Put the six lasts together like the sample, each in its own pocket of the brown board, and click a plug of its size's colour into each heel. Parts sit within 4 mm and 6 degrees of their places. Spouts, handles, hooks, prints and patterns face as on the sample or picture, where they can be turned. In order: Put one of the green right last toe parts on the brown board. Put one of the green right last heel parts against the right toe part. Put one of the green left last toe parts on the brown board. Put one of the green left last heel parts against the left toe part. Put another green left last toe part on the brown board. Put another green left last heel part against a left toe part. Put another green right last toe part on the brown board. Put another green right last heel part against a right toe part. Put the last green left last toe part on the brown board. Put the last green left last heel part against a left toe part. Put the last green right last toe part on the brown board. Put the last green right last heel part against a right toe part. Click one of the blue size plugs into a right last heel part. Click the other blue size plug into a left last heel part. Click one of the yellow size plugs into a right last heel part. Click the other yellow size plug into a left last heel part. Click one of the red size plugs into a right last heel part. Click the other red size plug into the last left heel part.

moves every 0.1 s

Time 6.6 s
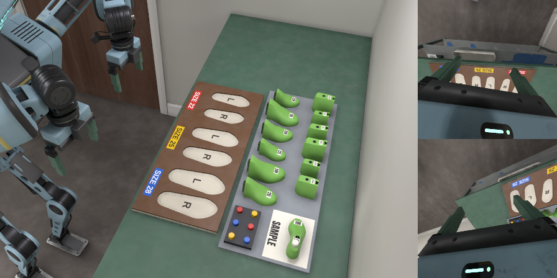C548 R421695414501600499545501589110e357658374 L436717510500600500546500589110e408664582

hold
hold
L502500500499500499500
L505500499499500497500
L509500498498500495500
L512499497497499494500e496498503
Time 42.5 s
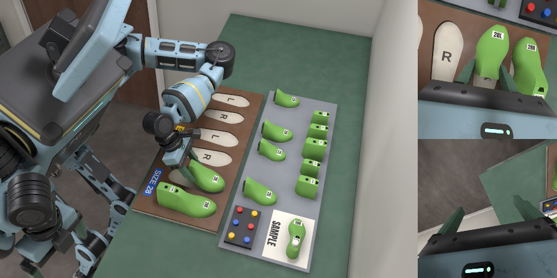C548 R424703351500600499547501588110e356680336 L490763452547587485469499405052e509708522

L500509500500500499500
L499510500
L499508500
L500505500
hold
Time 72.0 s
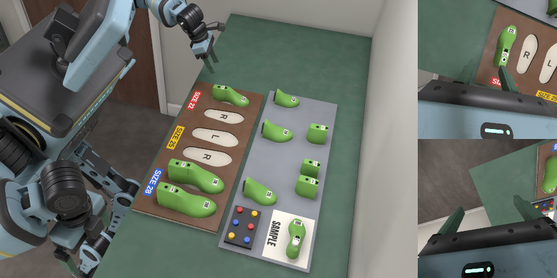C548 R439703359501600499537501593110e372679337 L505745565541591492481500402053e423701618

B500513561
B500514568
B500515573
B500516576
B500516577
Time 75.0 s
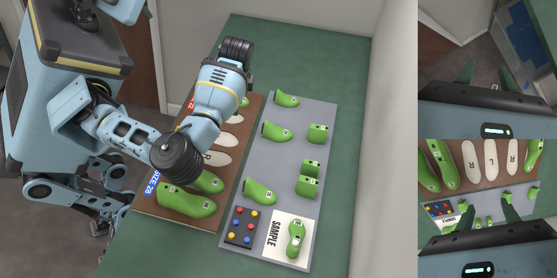C548 R521709474508598520527479594058e482680398 L439739644537591519548499412053e342699646

R520512533513536500500 L547487488501505499500
R521513533513537500500 L547487487501505499500
R521512532513537500500 L546486487500504500500
R521512532513537500500 L545487488500504500500e550492507
R521512531512537500500 L542488489500504499500e544491503
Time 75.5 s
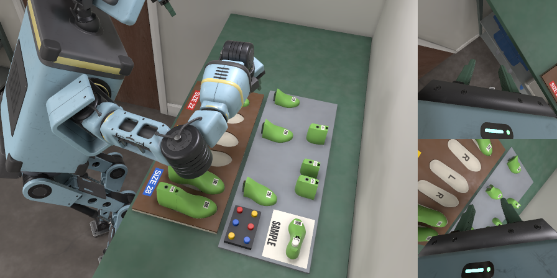C548 R532716492526591532579461547058e487680404 L465731637539591516540500408053e370697653

R521513531512537499500 L532491491500503499500
R521514531513537499500 L520495494
R520513530513536499500 L509497498500501499500
R521514529513536500500e515495531
R521516530513537500500e516496536
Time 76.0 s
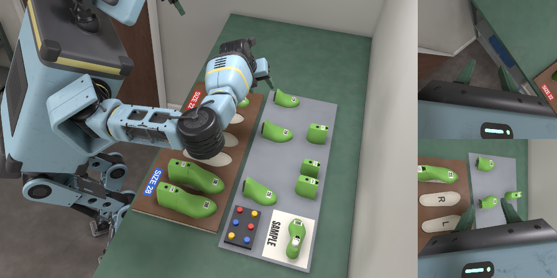C548 R544723508547584528588458477058e495679417 L472729634540590515538499407053e380695653

R521516529512537500500 L500500500
R520517528512537500500
R520517528513538499500
R519517528513537499500
R519517528513537500500e508508551
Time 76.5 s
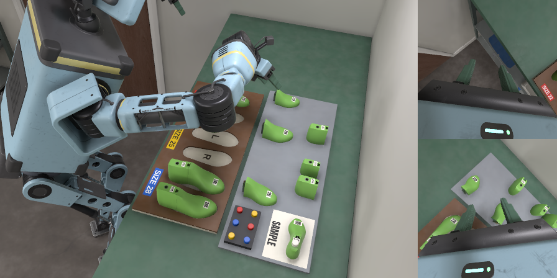C548 R555733524560579509549472418058e504682441 L472729634540590515538499407053e380695653

R519517528513537500500
R518517528512537499500
R517517527512537499500
R516518526512536500500
R512515519511530500500
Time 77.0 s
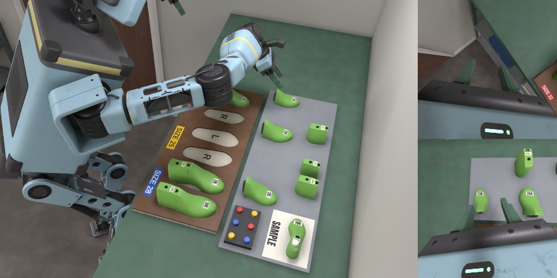C548 R564742539558580486485494401058e504691472 L472729634540590515538499407053e380696653

R507513513509523499500
R505517508505513499500
R504523507
R503520504
R501515501500500500500
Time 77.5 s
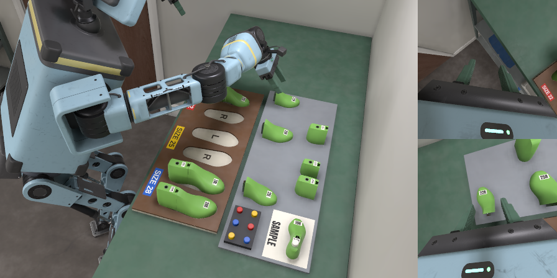C548 R567752542556581482469500405058e500698484 L472729634540590515538499407053e380696653

R500510500
R500507500
hold
hold
hold
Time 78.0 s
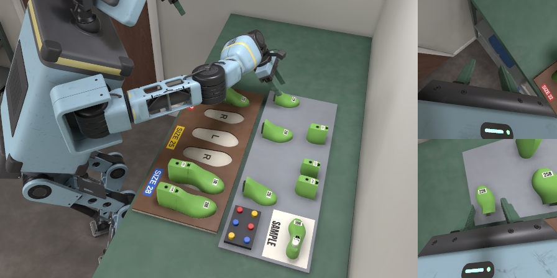C548 R567755542556581482469500405058e500700485 L472729634540590515538499407053e380696653

R501506503
R501514505500499499500
R500524504
R501529501
R500524500
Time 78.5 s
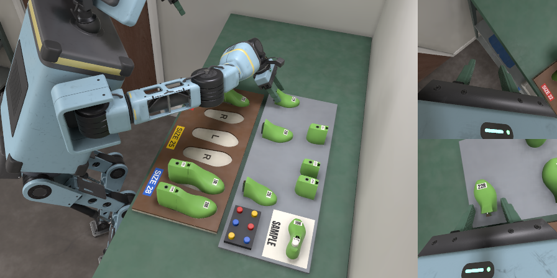C548 R567765544556581482469500405058e499706487 L472729634540590515538499407053e380696653

R500515500
R500507500
hold
hold
R500500500500500500471
hold
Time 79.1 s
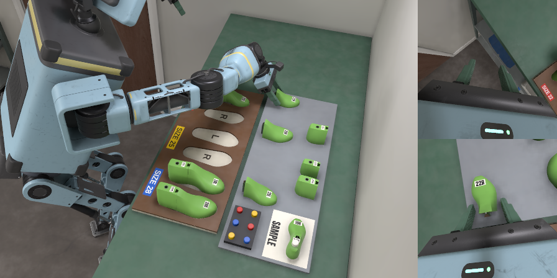C548 R567768544557580482469500405051e499708488 L472729634540590515538499407053e380696653

hold
hold
hold
hold
R500493500
R498486499
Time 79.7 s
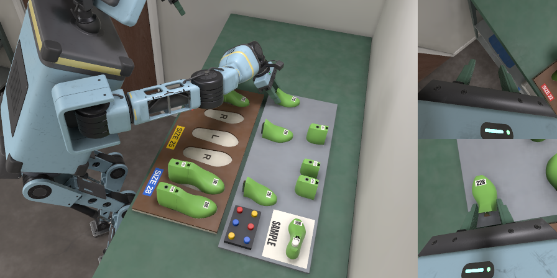C548 R567766544557580482469500405041e499707488 L472729634540590515538499407053e380696653

R490483496
R479486491
R467491487
R458497483e510488470
R454499481e508490473
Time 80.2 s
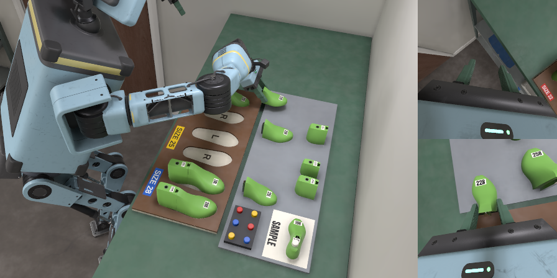C548 R551761538557580483470501405041e504701475 L472729634540590515538499407053e380696653

R452499481e505491476
R453500481
R453499481499501501500
R453501481
R454499483
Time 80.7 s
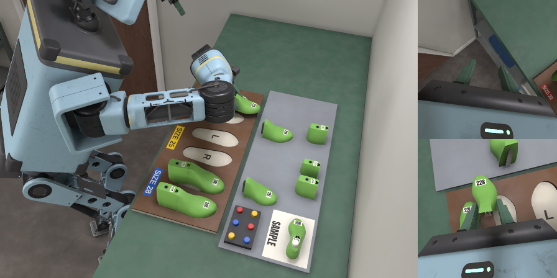C548 R525760528557580482469501405041e506698464 L472729634540590515538499407053e380695653

R459500484e501498494
R468501487
R480505492
R491508497
R497508499
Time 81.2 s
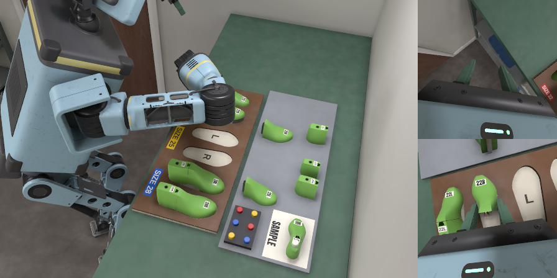C548 R513763523557580482469500405041e506699462 L472729634540590515538499407053e380695653

R499505499
hold
hold
hold
R499504500500498500500
R499509500501496500500
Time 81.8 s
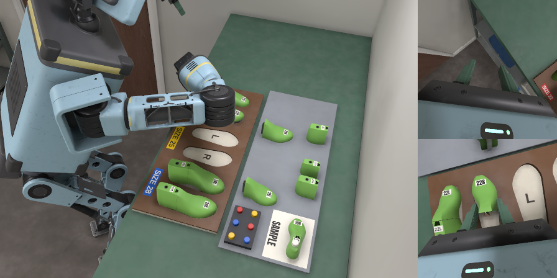C548 R513765523557581483471500404041e506700462 L472729634540590515538499407053e380695653

R499510500
R500509500
R500505500
hold
hold
R500502500500500501513
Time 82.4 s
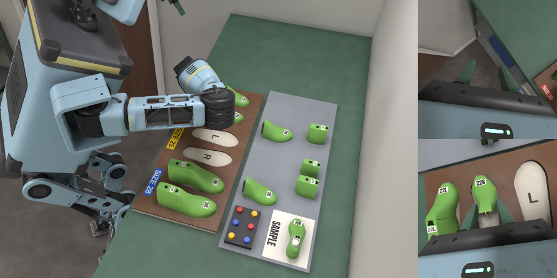C548 R513767523557580485472501404041e506702461 L472729634540590515538499407053e380695653

hold
hold
hold
R500498501
R500492500
R501483499
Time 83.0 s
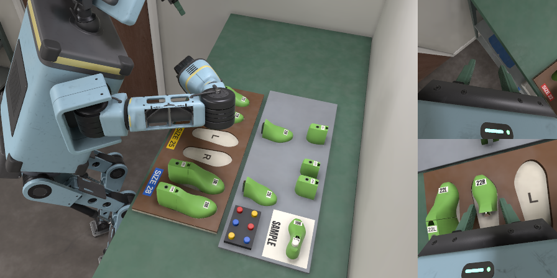C548 R513767523557581485472501404054e506701461 L472729634540590515538499407053e380695653

R507473494
R515468486500500500497e501479478
R526475477e500481468
R534488469501501502500e498489461
R538495465
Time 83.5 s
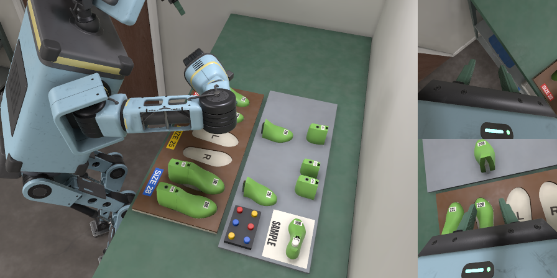C548 R523754513556582485472501404051e506693447 L472729634540590515538499407053e380695653

R538499464500500502500
R539498465500500501500
R539498465501500501500
R538498465501501501500e492499471
R538498465501501501500e492499475 L500500500e500500499
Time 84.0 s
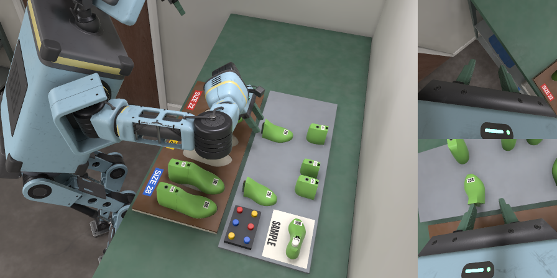C548 R545753493553583485471501404051e502693427 L472729634540590515538499407053e380696653

R538498466500500501500e492501478
R539497465500500501500e492501480
R538500464501500502500e493502483
R539498465e494500487
R539497465500501501500
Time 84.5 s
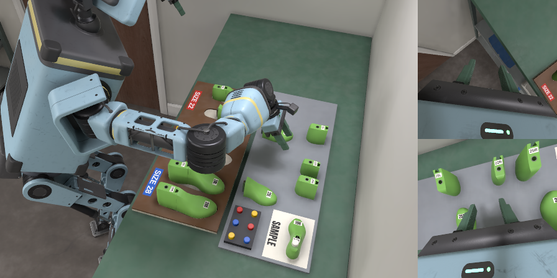C548 R566752474551585486471501404051e498693417 L472729634540590515538499407053e380695653

R537498467500501501500
R533501469
R527500475501500500500
R516503485
R507507494500500500500
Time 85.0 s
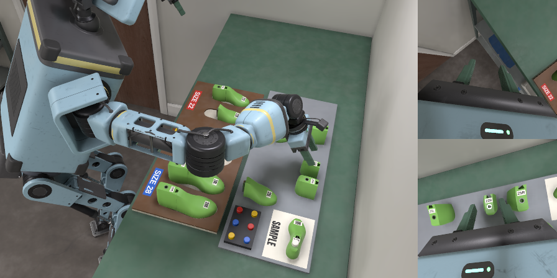C548 R582752459549586486470502405051e497695416 L472729634540590515538499407053e380694653

R502508499
R501505499
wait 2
R500500500
hold
R500501501
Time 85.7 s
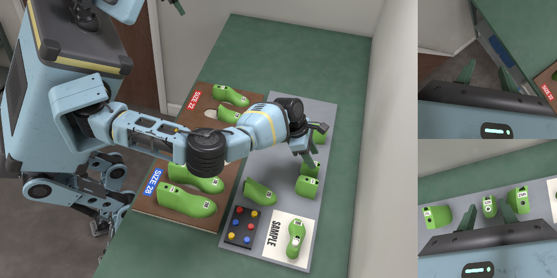C548 R582755459549586486470501405051e498696416 L472729634540590515538499407053e380694653

R500507501500501500500
R500514501499501500500
R500522500
R500526500
R500521500
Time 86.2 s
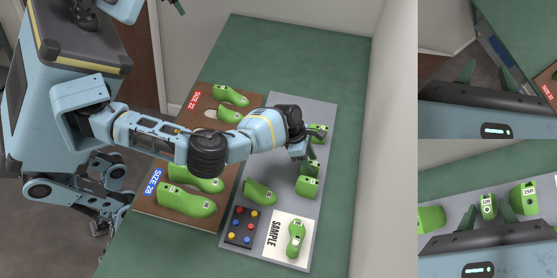C548 R582763459549586485469500405051e499700418 L472729634540590515538499407053e380694653

R500514500e502503503
hold
R500501500
hold
R500500500500500500479
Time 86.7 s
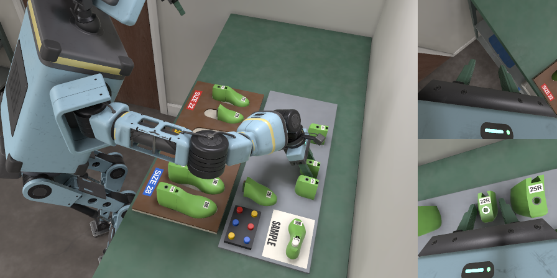C548 R582767459549586485469500405051e499701419 L472729634540590515538499407053e380695653

hold
hold
hold
hold
hold
R500492501
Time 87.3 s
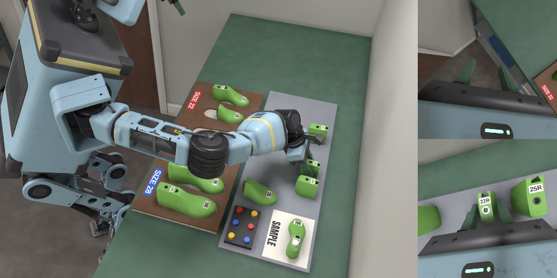C548 R582767459549586484469500405040e499701419 L472729634540590515538499407053e380695653

R498484502
R489481510
R477484519
R468487527
R463491531500500501500e500492501
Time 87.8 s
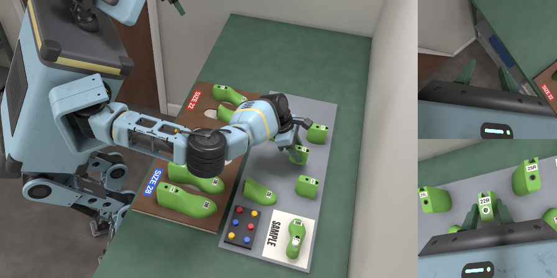C548 R571758469549586485469501405040e498697417 L472729634540590515538499407053e380695653

R461493534e503492507
R460492534e504492510
R459492535
R460491535
R460493535
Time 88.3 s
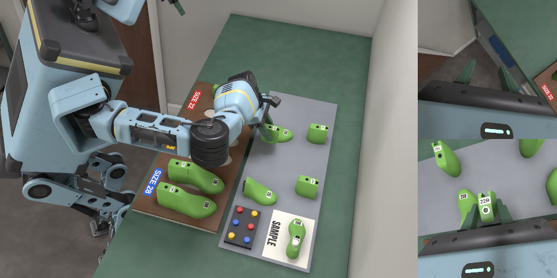C548 R552754486549586485470501405040e500693422 L472729634540590515538499407053e380695653

R460492534
R460492534e507492524
R460493534e507492529 Le501501501
R460492535e507493532
R460493534e506495536
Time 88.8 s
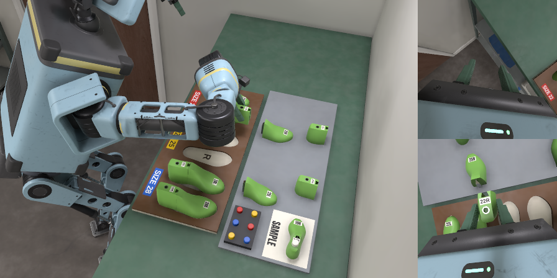C548 R528750506549586485470501405040e504691436 L472729634540590515538499407053e380695653

R461490535
R460493533
R462492532
R466494529e498489538 Le500500501
R474501522e496486531
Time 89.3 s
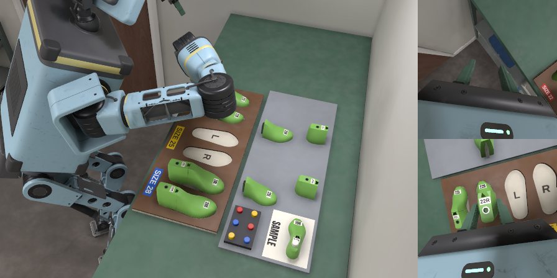C548 R507746524549586485470501405040e505687458 L472730634540590515538499407053e380694653

R483508515e497494522
R492511508e499502512
R497512502
R499509500
R500505500
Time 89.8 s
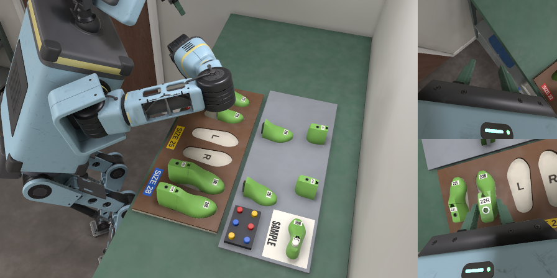C548 R504751526548586485469501405040e505687464 L472729634540590515538499407053e380695653

R500503500
R500501500
hold
hold
R500504500500499499500
R500509500
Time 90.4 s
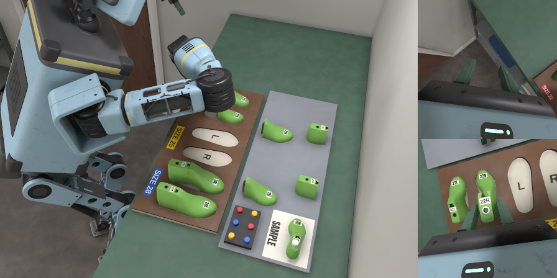C548 R504753526549586486470501405040e505688464 L472729634540590515538499407053e380694653

R500513500500500499500
R500514499
R500517500
R501520500
R501518500
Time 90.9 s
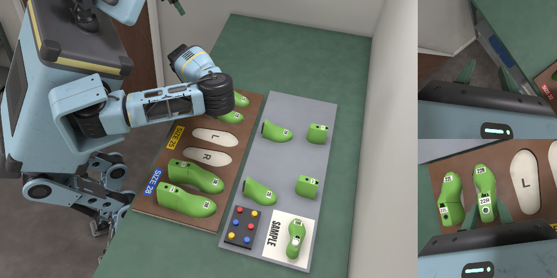C548 R504762526550586486470501405040e505693466 L472729634540590515538499407053e380695653

R501514500
R500511500
R500509500
R500505500e500500501
Re500498500
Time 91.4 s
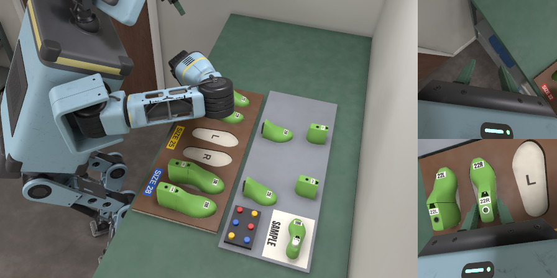C548 R504767526550586486470501405040e505696466 L472729634540590515538499407053e380695653

hold
hold
R500503500500500500513
hold
hold
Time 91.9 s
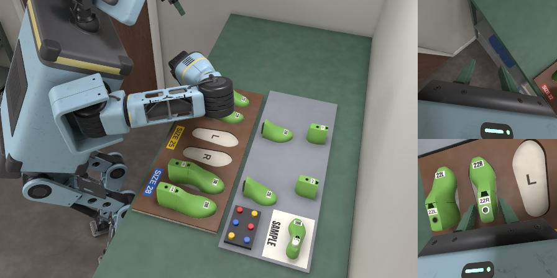C548 R504768526550586486470501405053e505696467 L472729634540590515538499407053e380694653

hold
R500498500
R500491500
R500482500
R501470497
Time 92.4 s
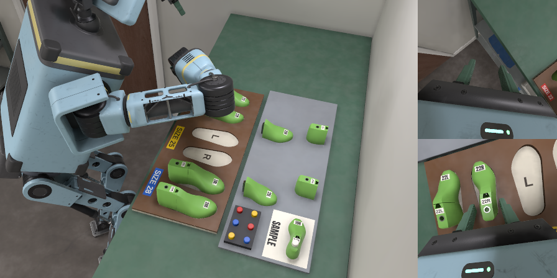C548 R504762526550586486470501405053e505694466 L472729634540590515538499407053e380694653

R503462492500501500511
R507468478e501478473
R512481464e501485457
R515492454e499492449
R516498451
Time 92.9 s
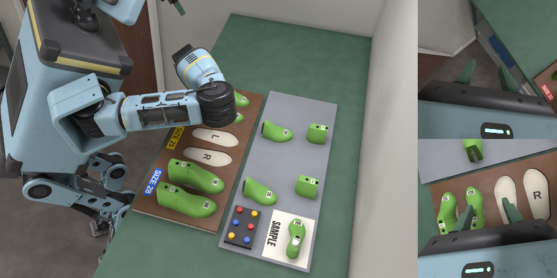C548 R510750509550585486470502405064e505685448 L472729634540590515538499407053e380694653

R516500450500500501500
R516499450
R517499450e483503443
R517500450e478502444
R516499450500500500500e474507446
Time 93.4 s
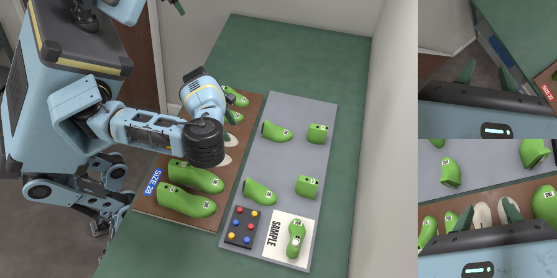C548 R519750481549586486470502405064e497687417 L472730634540591515538499407053e380695653

R516499450e470509447
R517499450
R516501450
R516499451
R516499452500500500500
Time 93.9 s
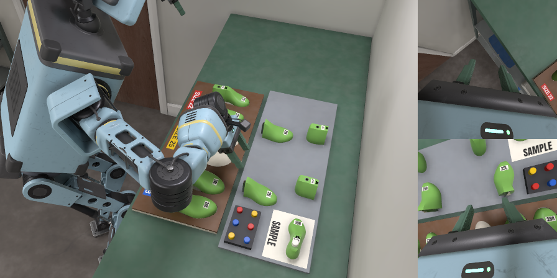C548 R528749454549586486470501405064e478694391 L472729634540590515538499407053e380694653

R514500457
R511501464
R507505479
R504508491
R502507497
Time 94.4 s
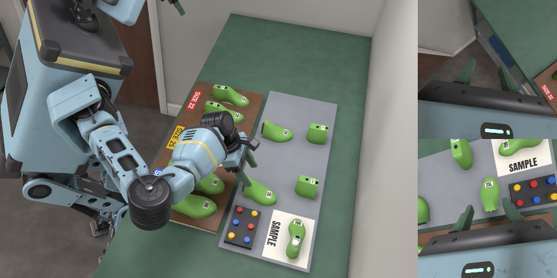C548 R532752441549586486470501405064e466699382 L472729634540590515538499407053e380694653

R500505498500500500500
R500503499
hold
hold
hold
R500508500499500500500
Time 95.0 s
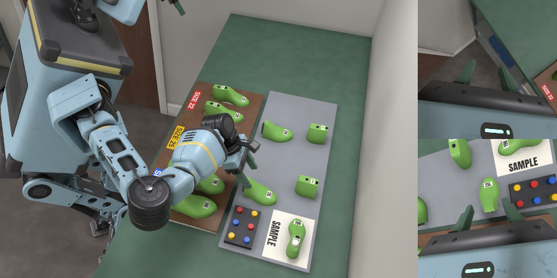C548 R532753440549586486470501405064e466699382 L472729634540590515538499407053e380694653

R501517500
R501526500
R500531500
R500526499
R500517499
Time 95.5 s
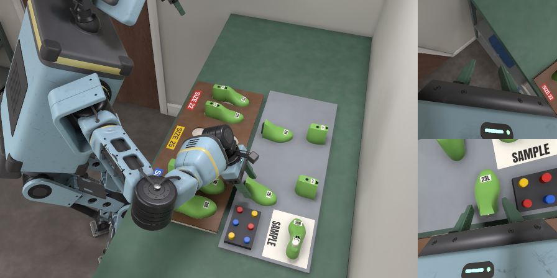C548 R533766440549586485470501405064e468701383 L472729634540590515538499407053e380694653

R499508500
hold
hold
R500500500500501500471
hold
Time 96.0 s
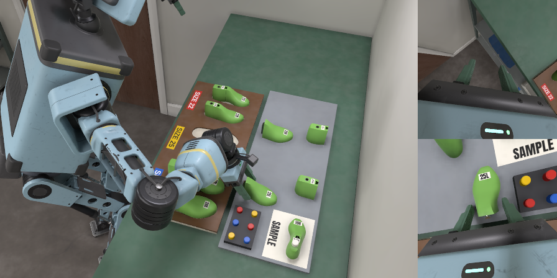C548 R532768440549586485469501405057e469701384 L472729634540590515538499407053e380694653

hold
hold
hold
hold
R501492501
R499484503
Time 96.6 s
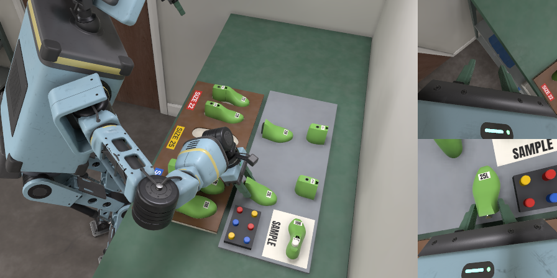C548 R533767441549586485469501405047e469701384 L472729634540590515538499407053e380694653

R494483513e507493504
R488487526e516491511
R483492539e527489520
R479497546e534490530
R478498548e537490537
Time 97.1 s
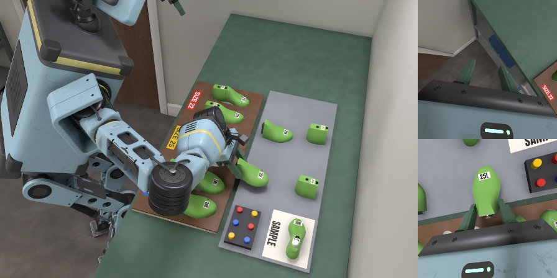C548 R525761456549586485469501405047e479696392 L472729634540590515538499407053e380694653

R477499548e536491541
R477499549e535493546
R478499549e533493552
R478499549
R477499548
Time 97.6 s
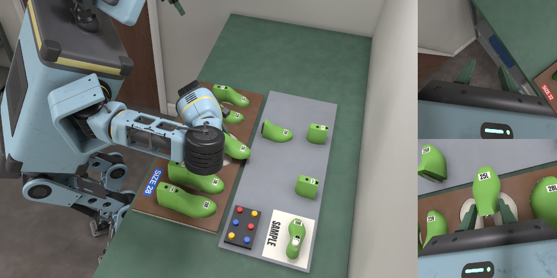C548 R514760481549586485469501405047e498692418 L472729634540590515538499407053e380695653

R480499543
R484500536e512500545
R490504522e506501530 Le501501501
R495508510
R498508502
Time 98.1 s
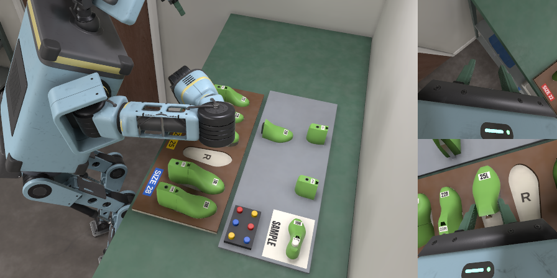C548 R505763499548586485469501405047e505694438 L472730634540591515538499407053e380695653

R500503502
R500502501
R500501500
hold
hold
